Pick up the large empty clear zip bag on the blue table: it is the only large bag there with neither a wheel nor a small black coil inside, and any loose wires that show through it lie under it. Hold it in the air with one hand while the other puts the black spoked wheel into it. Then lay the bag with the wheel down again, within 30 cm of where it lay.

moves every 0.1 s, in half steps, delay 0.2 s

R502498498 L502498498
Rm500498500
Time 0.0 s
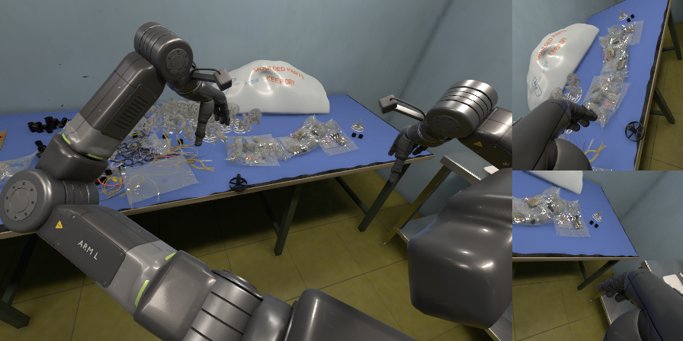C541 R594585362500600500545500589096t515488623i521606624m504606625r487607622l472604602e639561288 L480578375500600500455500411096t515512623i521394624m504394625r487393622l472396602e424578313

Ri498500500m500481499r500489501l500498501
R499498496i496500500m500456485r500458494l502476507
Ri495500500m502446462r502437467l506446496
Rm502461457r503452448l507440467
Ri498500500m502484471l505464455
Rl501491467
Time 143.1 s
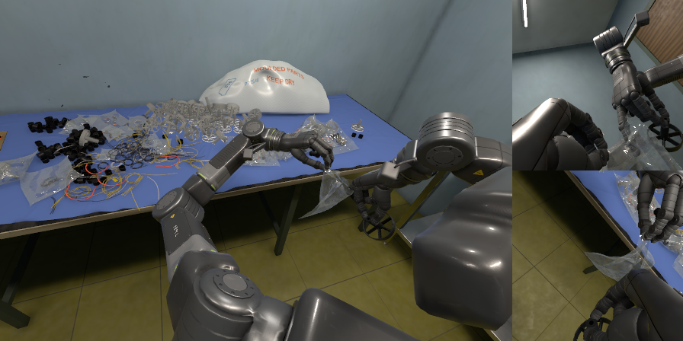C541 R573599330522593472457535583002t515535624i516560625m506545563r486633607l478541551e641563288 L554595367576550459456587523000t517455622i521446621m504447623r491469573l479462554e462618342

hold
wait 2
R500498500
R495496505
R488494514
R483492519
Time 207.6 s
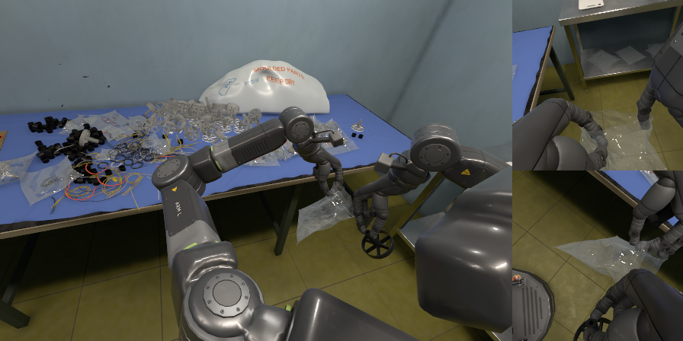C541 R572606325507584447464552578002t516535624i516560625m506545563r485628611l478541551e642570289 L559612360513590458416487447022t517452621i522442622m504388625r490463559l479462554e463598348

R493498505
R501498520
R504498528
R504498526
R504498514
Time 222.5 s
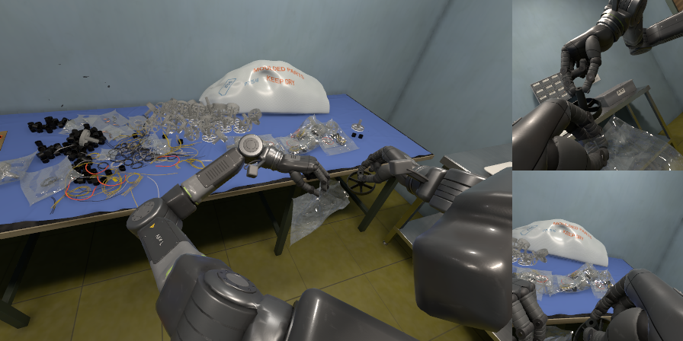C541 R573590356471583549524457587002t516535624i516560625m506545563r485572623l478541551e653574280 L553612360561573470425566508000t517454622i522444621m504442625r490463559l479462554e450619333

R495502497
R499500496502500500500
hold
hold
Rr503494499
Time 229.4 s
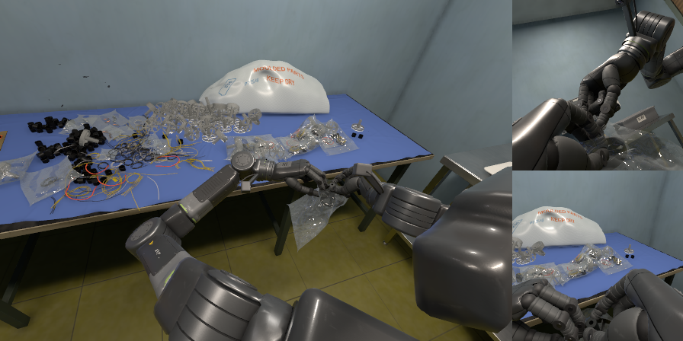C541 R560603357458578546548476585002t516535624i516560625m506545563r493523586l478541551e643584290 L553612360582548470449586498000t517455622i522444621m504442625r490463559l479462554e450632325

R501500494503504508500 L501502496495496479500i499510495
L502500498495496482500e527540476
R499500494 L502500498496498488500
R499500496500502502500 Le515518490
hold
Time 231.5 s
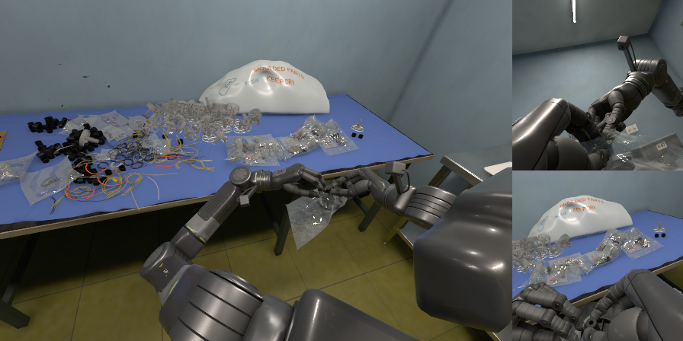C541 R563607359430566527531495595002t516535624i516560625m506545563r493523586l478541551e653594281 L553612360589534471463593493000t517455622i522445621m504442625r490463559l479462554e457643318

R502500498499496506500
hold
hold
R502498498
hold
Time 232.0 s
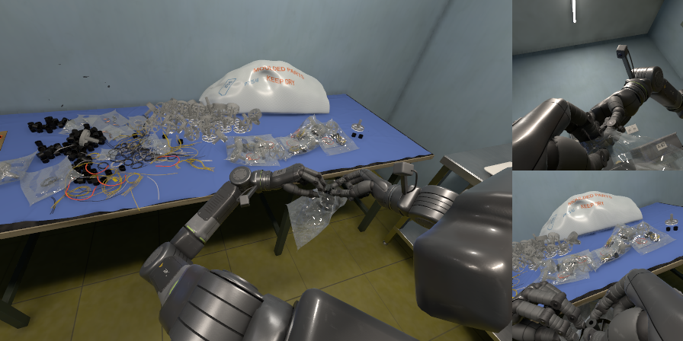C541 R563607359427564524529496596002t516535624i516560625m506545563r493523586l478541551e655596279 L553612360589534471463593493000t517455622i522445621m504442625r490463559l479462554e457643318

hold
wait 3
R500500498500498500500
R500502500498496502500
R500508502495492505500
R501512504493490507500
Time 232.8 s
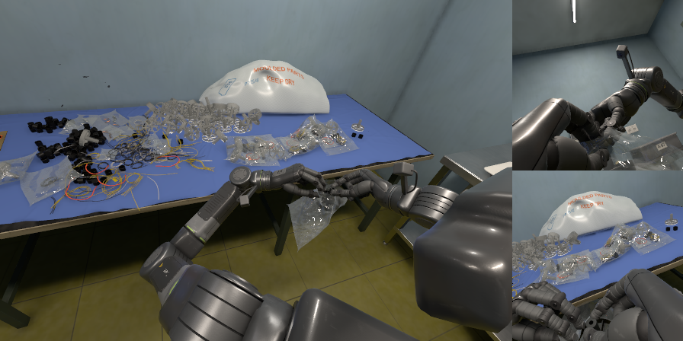C541 R563607359427564524528497596002t516535624i516560625m506545563r493523586l478541551e655596279 L553612360589534471463593493000t517455622i522445621m504442625r490463559l479462554e457643318

R501514506493488507500
R501514506493488507500
R499514506495488507500
R497514505495490507500
R494514503497492505500
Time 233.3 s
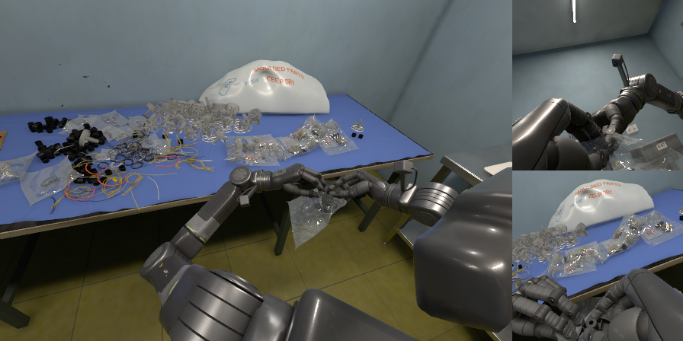C541 R563611360422561513519504598002t516535624i516560625m506545563r493523586l478541551e655597279 L553612360589534471463593493000t517455622i522445621m504442625r490463559l479462554e457643318

R494510501499494504500
R494508501498494502500
R498504500
R500502498
hold
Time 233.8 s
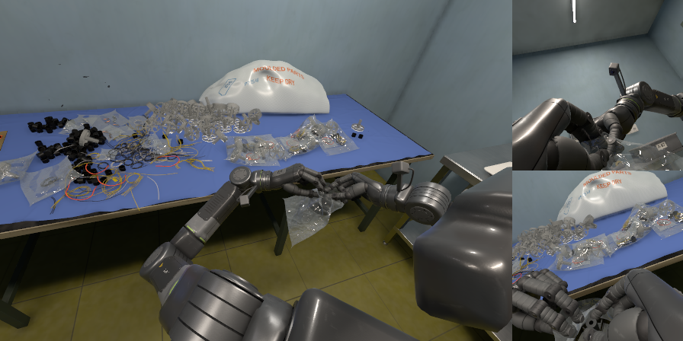C541 R561614361419559506513507599002t516535624i516560625m506545563r493523586l478541551e653599280 L553612360589534471463593493000t517455622i522445621m504442625r490463559l479462554e457643318

hold
hold
R500498498
R498500498500498502500
R496504499
R496508499501500504500
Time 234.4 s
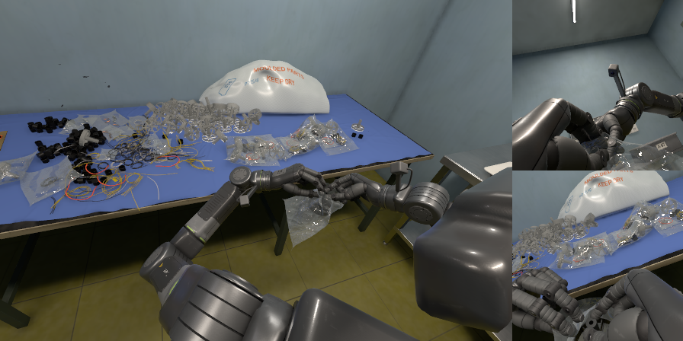C541 R561615361419558506512507599002t516535624i516560625m506545563r493523586l478541551e653599280 L553612360589534471463593493000t517455622i522445621m504442625r490463559l479462554e457643318

R494508499501500504500
R493508497501500506500
R495506497
R497504496
hold
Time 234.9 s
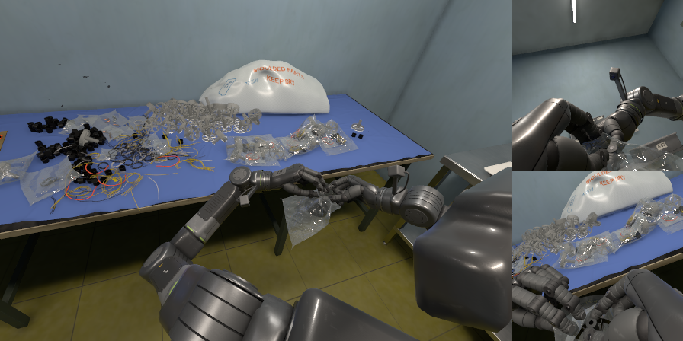C541 R559617361417555506512507599002t516535624i516560625m506545563r493523586l478541551e653602280 L553612360589534471463593493000t517455622i522445621m504442625r490463559l479462554e457643318

hold
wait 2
Rt499494500i499504500r499500496
Rt499488499i499505500
Ri499505500r500500496
Rt499489499i500505499r500501496
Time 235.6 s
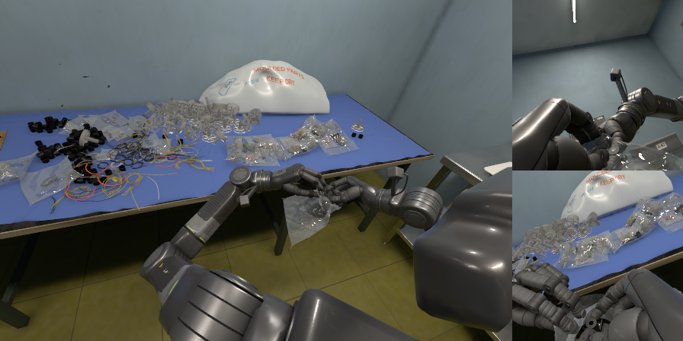C541 R559617361417555506512507599012t515528624i515563625m506545563r492523582l478541551e653602280 L553612360589534471463593493000t517455622i522445621m504442625r490463559l479462554e457643318

Rt499497501i503506500
Rt500501501i503507500r500501497
Rt500504501i503505501r500501497
Ri503503500r500501497
Rr500501497
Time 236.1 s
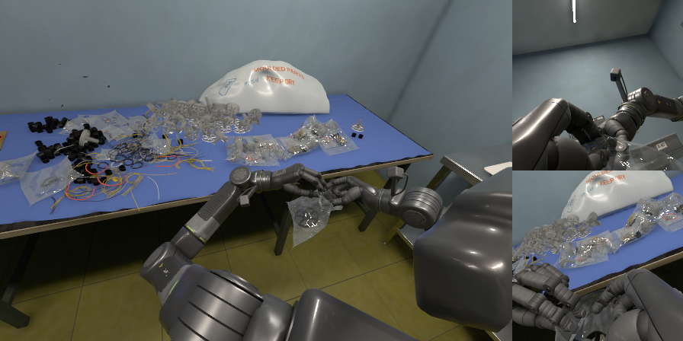C541 R559617361417556506512507599019t514524624i518571625m506545563r492524577l478541551e653602280 L553612360589534471463593493000t517455622i522445621m504442625r490463559l479462554e457643318

Rr500501497
Rr500501497
Rr500501497
Rr500502497
Rr500502497
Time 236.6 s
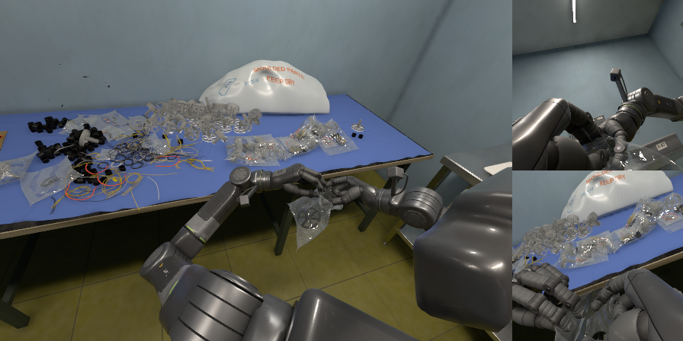C541 R559617361417556506512507599018t514525625i521572625m506545563r492526572l478541551e653602280 L553612360589534471463593493000t517455622i522445621m504442625r490463559l479462554e457643318

Rr500502497
Rr499502497
Rr499502497
hold
Rr500502497
R502498498
R506494497r500502498
R512490496r500502498
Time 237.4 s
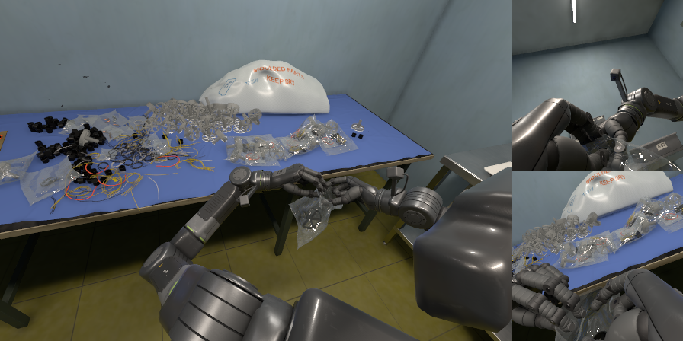C541 R559617361417556506512507599018t514525625i521572625m506545563r491531564l478541551e653602280 L553612360589534471463593493000t517455622i522445621m504442625r490463559l479462554e457643318

R520484495r500502498
R526482496r500502498
R532476495r499502498
R538472495r499502498
R547466491499498496500r499503498
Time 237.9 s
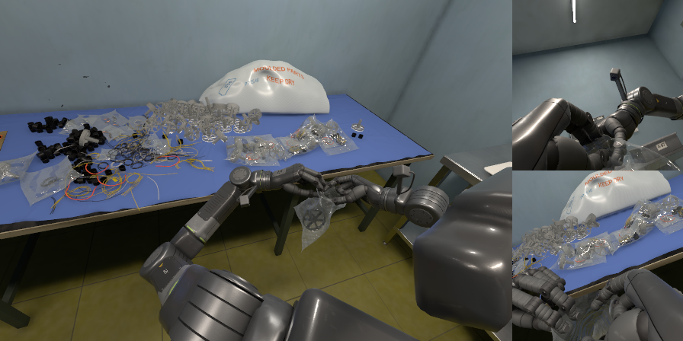C541 R563615361417556506512507599018t514525625i521572625m506545563r491534561l478541551e655600278 L553612360589534471463593493000t517455622i522445621m504442625r490463559l479462554e457643318

R557458488499498490500e525460476
R568448482499496482500
R574444479499496476500
R566450478499496478500
R536470487
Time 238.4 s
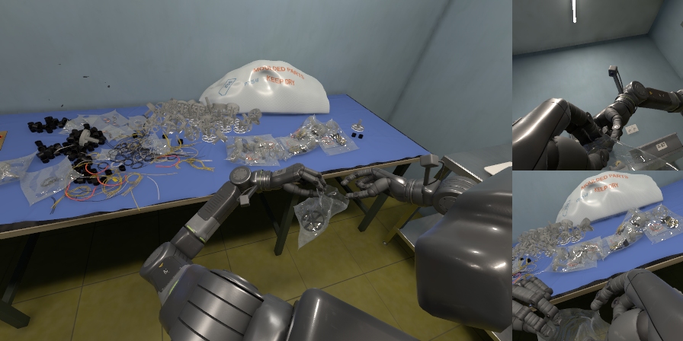C541 R577605359422562504511507599018t514525625i521572625m506545563r490537559l478541551e661591272 L553612360589534471463593493000t517455622i522445621m504442625r490463559l479462554e457643318

R513490494499498496500
hold
L500496498
hold
L502498498
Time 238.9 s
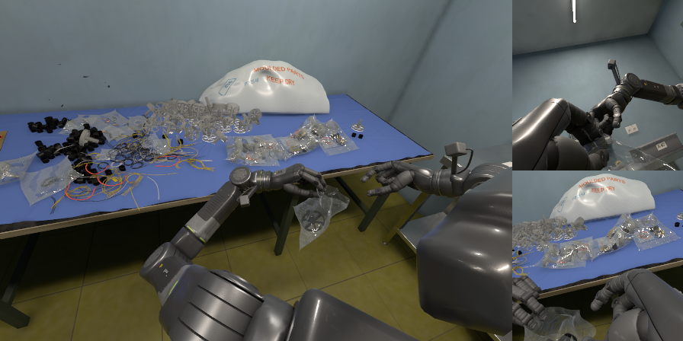C541 R584601357427568503510506599018t514525625i521572625m506545563r490537559l478541551e663588270 L553613360589534471463593493000t517455622i522445621m504442625r490463559l479462554e457643318

hold
L500498498
L496494499500498502500
L490492501501496504500
L483488509501492508500
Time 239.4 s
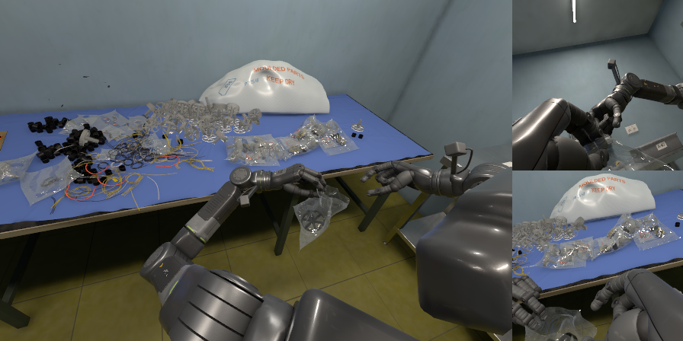C541 R584601357427568503510506599018t514525625i521572625m506545563r490537559l478541551e663588270 L553612360589534471463593493000t517455622i522445621m504442625r490463559l479462554e457643318

L476486514502490512500
L468480519502486516500
L461476522503482520500
L451470527503478524500
L446468532504476526500e429422498
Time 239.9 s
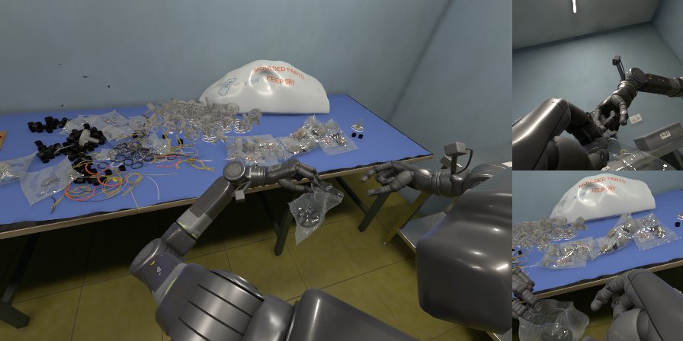C541 R584601357427568503510506599018t514525625i521572625m506545563r490537559l478541551e663588270 L547610363588542479455589491000t517455622i522445621m504442625r490463559l479462554e448636318

L440468535502472528500
L440468535500472528500
L438470535500470528500
L438472535500470526500
L438476533498468525500
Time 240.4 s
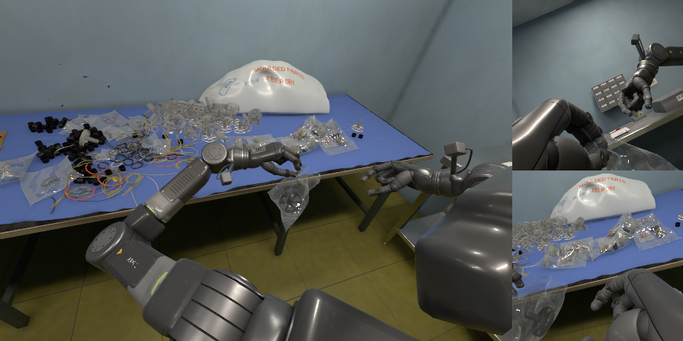C541 R583601357427568503510506599018t514525625i521572625m506545563r490537559l478541551e663588270 L533604373579562498439577480000t517455622i522445621m504442625r490463559l479462554e431615316

L438480533497468523500
L438482533495466521500
L438484533495466521500
L438488533493464521500
L436488534493464519500
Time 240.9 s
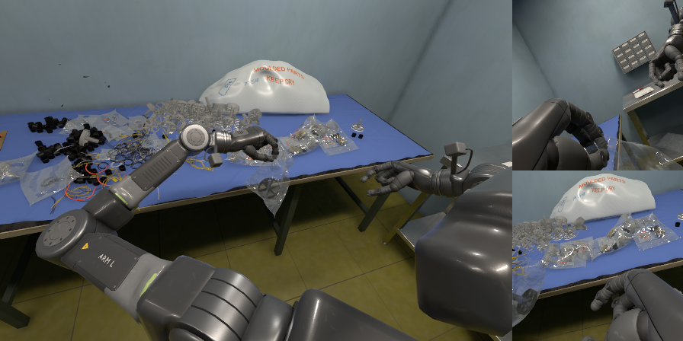C541 R584601357427568503510506599018t514525625i521572625m506545563r490537559l478541551e663588270 L516599382564576515434563460000t517455622i522445621m504442625r490463559l479462554e424603309

L436488534493462519500
L434490534493464519500
L436492532493464519500
L434494532492464517500
L434496530492462515500
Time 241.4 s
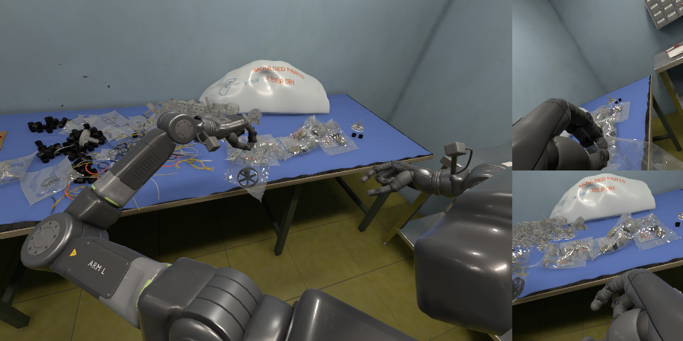C541 R584601357427568503510506599018t514525625i521572625m506545563r490537559l478541551e663588270 L499598391544586526441550437000t517455622i522445621m504442625r490463559l479462554e422601307

L432500530492462513500
L431504528492462513500
L429510527490462512500
L429512525489462510500
L425516525489460510500e495492495
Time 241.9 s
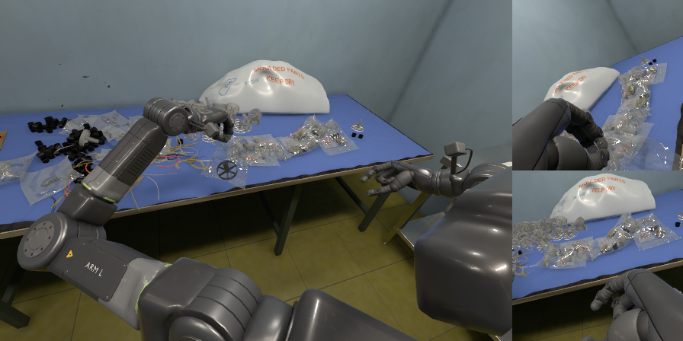C541 R584601357427568503510506599018t514525625i521572625m506545563r490537559l478541551e663588270 L482599399525592530459538417000t517455622i522445621m504442625r490463559l479462554e422600307

L425516523491460509500
L425518523491462507500
L427516523491462507500
L429518523491464507500
L438514519491468507500
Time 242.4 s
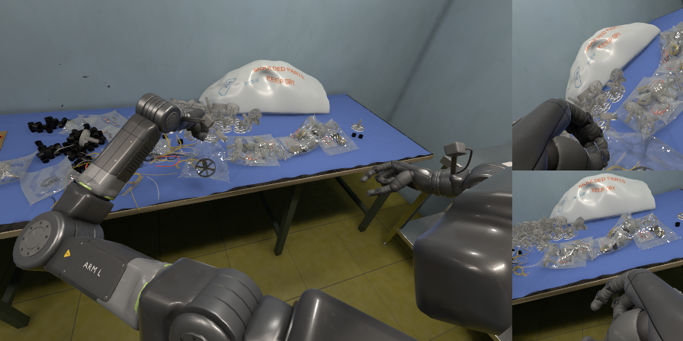C541 R584601357427568503510506599018t514525625i521572625m506545563r490537559l478541551e663588270 L462603405509596527487528405000t518455622i522445621m504442625r490463559l479462554e421599307

L446512516493472505500
L457508512495476505500
L467506509497482505500
L477502505496488503500
L484500504498492502500
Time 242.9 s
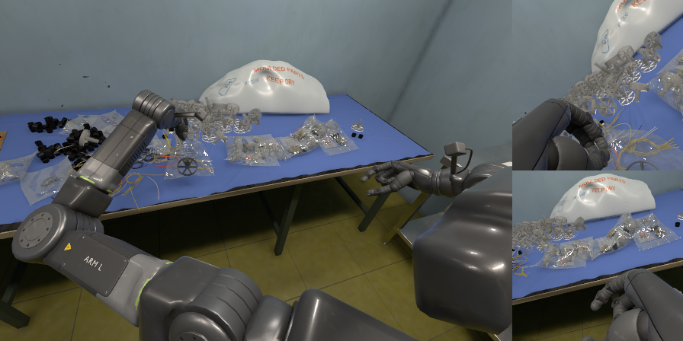C541 R584601357427568503510506599018t514525625i521572625m506545563r490537559l478541551e663588270 L447608410499598522510522403000t518455622i522445621m504442625r490463559l479462554e422596309

hold
L500498498
hold
hold
hold
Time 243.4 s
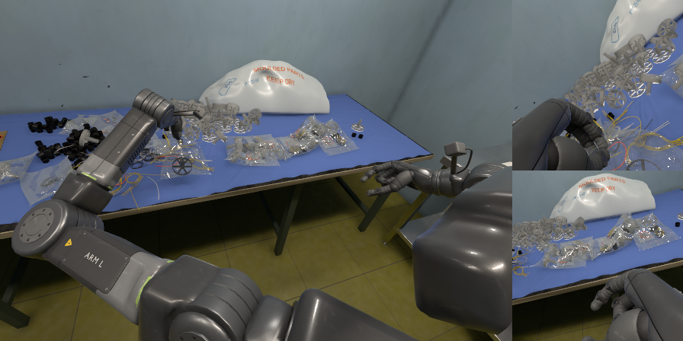C541 R584601357427568503510506599018t514525625i521572625m506545563r490537559l478541551e663588270 L445608411497598521514521403000t518455622i522445621m504442625r490463559l479462554e422595309

hold
hold
L500502498
L500510500500498500500
L499522504498498500500
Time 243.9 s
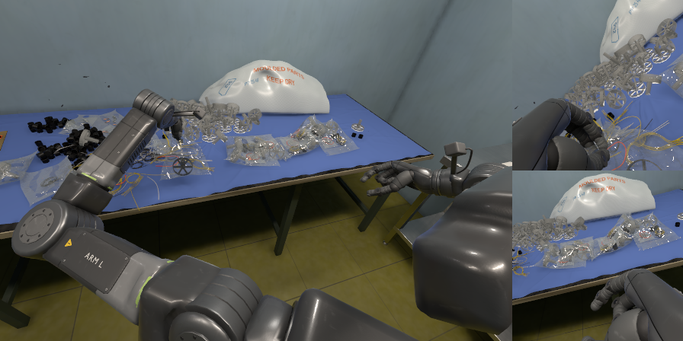C541 R584601357427568503510506599018t514525625i521572625m506545563r490537559l478541551e663588270 L445608411497598521514521403000t518455622i522445621m504442625r490463559l479462554e422595309

L497532507
L497540508498500500500
L495542509498500498500
L497538508498500498500
L499534506496500499500
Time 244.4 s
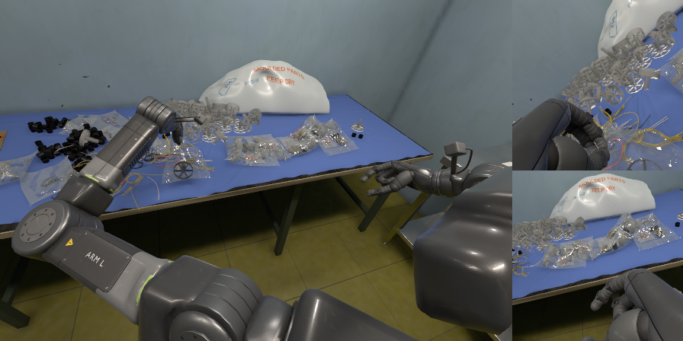C541 R584601357427568503510506599018t514525625i521572625m506545563r490537559l478541551e663588270 L444616413497598519514519403000t518455622i522445621m504442625r490463559l479462554e422596309

L499528506
L499528506494500499500
L499528510494500499500
L498530514492500499500
L499532520490500499500
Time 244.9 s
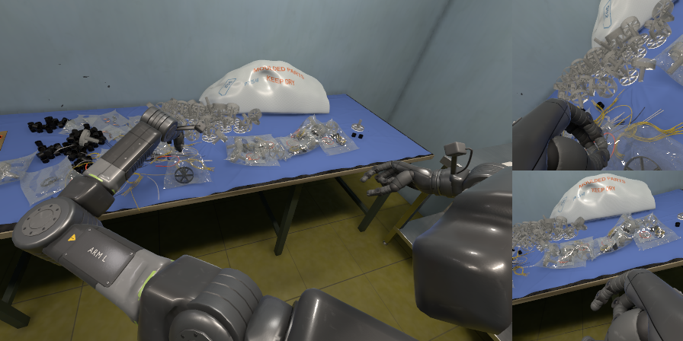C541 R584601357427568503510506599018t514525625i521572625m506545563r490537559l478541551e663588270 L444625415498599515515515402000t518455622i522445621m504442625r490463559l479462554e422593310

L497532523488500500500
L498530525490500499500
L496528527490500497500
L496524527492500497500e528456540
L498518525492500499500e530470538
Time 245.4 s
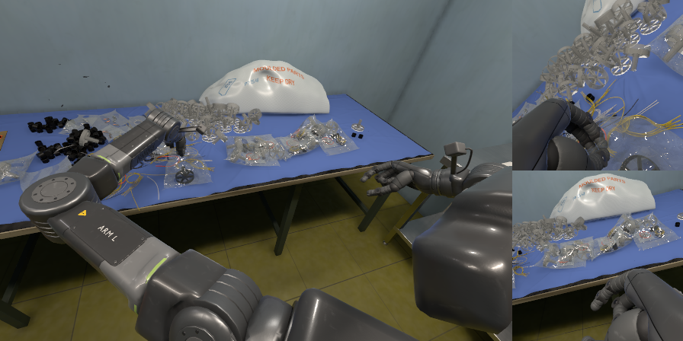C541 R584601357427568503510506599018t514525625i521572625m506545563r490537559l478541551e663588270 L443634420499600506515506401000t518455622i522445621m504442625r490463559l479462554e426581318

L498514516e524480529
L499506510498500500500e517486520
hold
hold
hold
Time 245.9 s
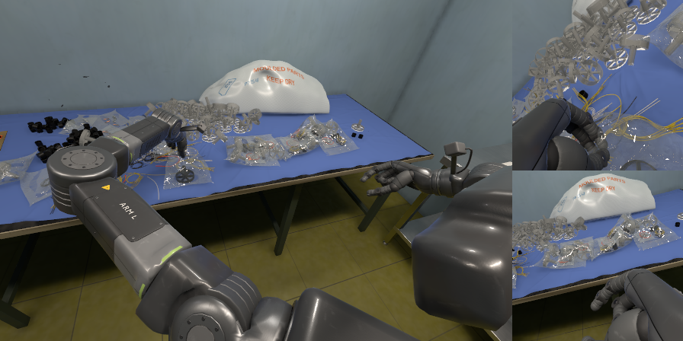C541 R584601357427568503510506599018t514525625i521572625m506545563r490537559l478541551e663588270 L442638425500600500515500401000t518455622i522445621m504442625r490463559l479462554e431576324

hold
R502498498
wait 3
Lt502516502i499489503m501494499
Lt503517502
Lt502518502i499489503m501494499
Lt499519501i500488502m500492500
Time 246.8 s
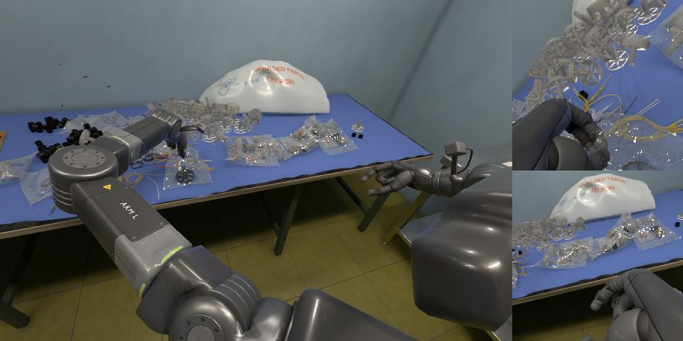C541 R584601357427568503510506599018t514525625i521572625m506545563r490537559l478541551e663588270 L442638425500600501515501401008t519462623i521440623m504439625r490463559l479462554e431576324

Li500489502m500492501
Li500490501m500491501
Li500491500m500491501
Lm499491501
Lm499492500
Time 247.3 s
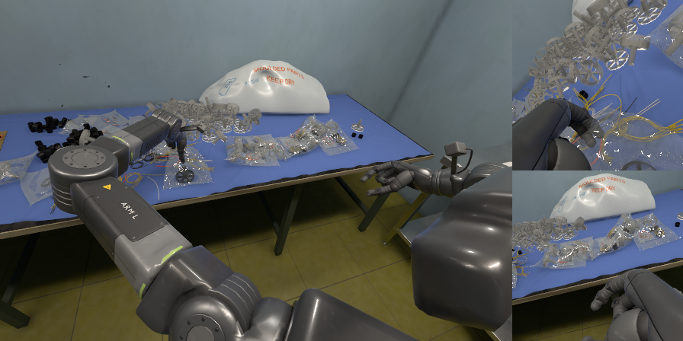C541 R584601357427568503510506599018t514525625i521572625m506545563r490537559l478541551e663588270 L442638425500600501515501401047t519485625i521421626m505425625r490463559l479462554e431576324

hold
hold
hold
L502492498
L500486500
L500476500
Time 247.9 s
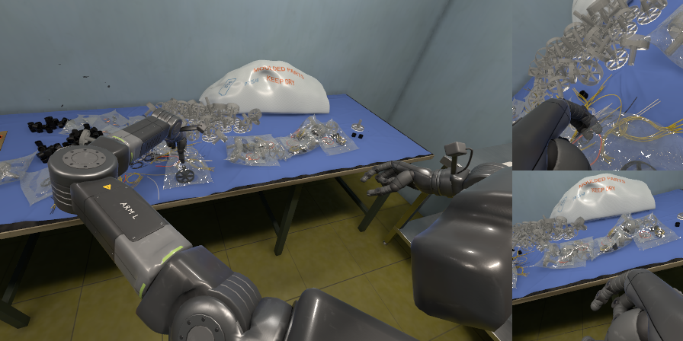C541 R584601357427568503510506599018t514525625i521572625m506545563r490537559l478541551e663588270 L442638425500600501515501401053t519485625i521417626m504417625r490463559l479462554e431576324

L500466500498500500500
L502452500
L503442495500500500500
L506430485502500500500
L510422470504500499500
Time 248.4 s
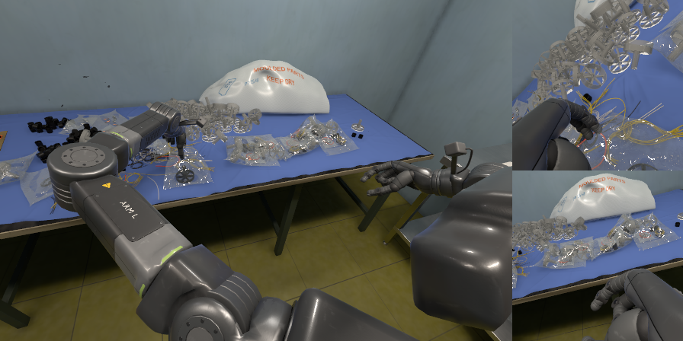C541 R584601357427568503510506599018t514525625i521572625m506545563r490537559l478541551e663588270 L442631426500600500515500401053t519485625i521417626m504417625r490463559l479462554e432574324

L515416453506500501500
L522412440506500501500
L525412436508500501500
L525418438506500501500
L519438449504500501500
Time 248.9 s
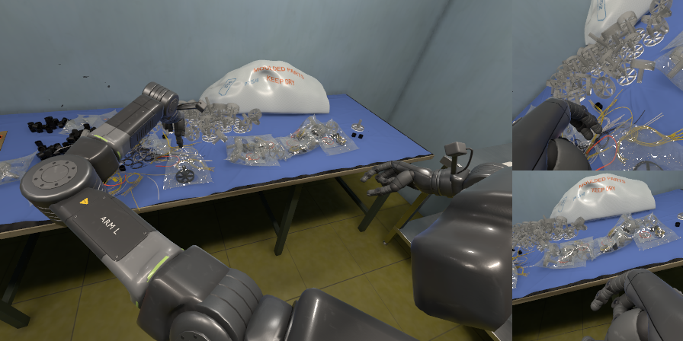C541 R584601357427568503510506599018t514525625i521572625m506545563r490537559l478541551e663588270 L445612417500600504515504401053t519485625i521417626m504417625r490463559l479462554e425581316

L513456464502500502500
L507478481
hold
hold
hold
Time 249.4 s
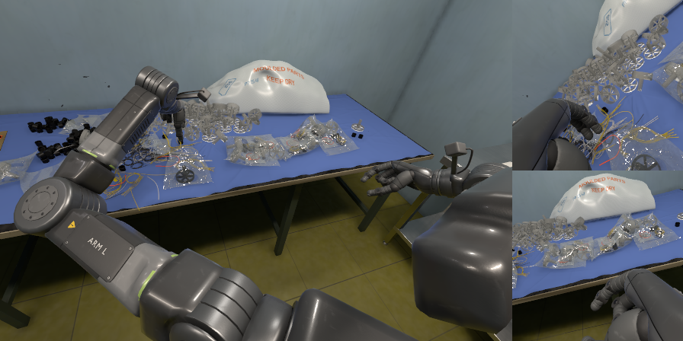C541 R584601357427568503510506599018t514525625i521572625m506545563r490537559l478541551e663588270 L449600408499600508515508401053t519485625i521417626m504417625r490463559l479462554e424586314

hold
hold
hold
hold
hold
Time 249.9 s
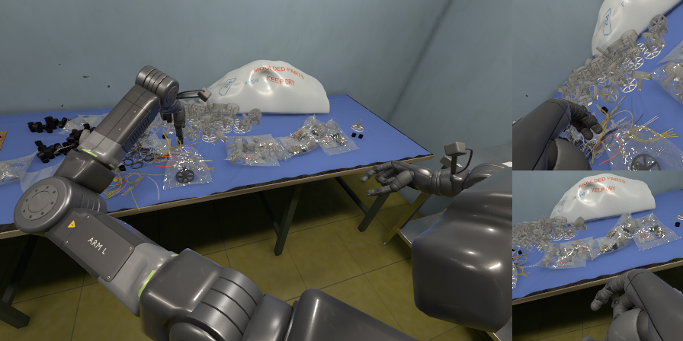C541 R584601357427568503510506599018t514525625i521572625m506545563r490537559l478541551e663588270 L449601408499600508515508401053t519485625i521417626m504417625r490463559l479462554e424586314

hold
hold
hold
hold
hold
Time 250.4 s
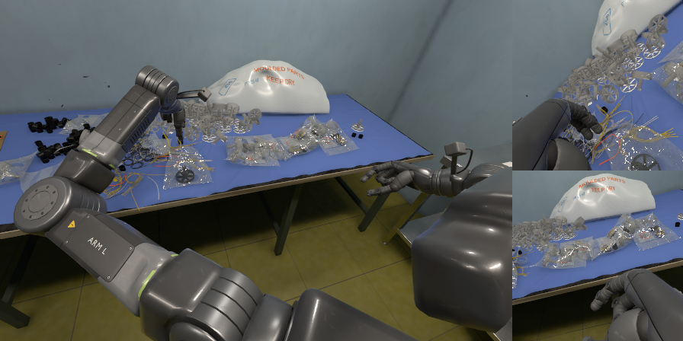C541 R584601357427568503510506599018t514525625i521572625m506545563r490537559l478541551e663588270 L449601408499600508515508401053t519485625i521417626m504417625r490463559l479462554e424586314

done
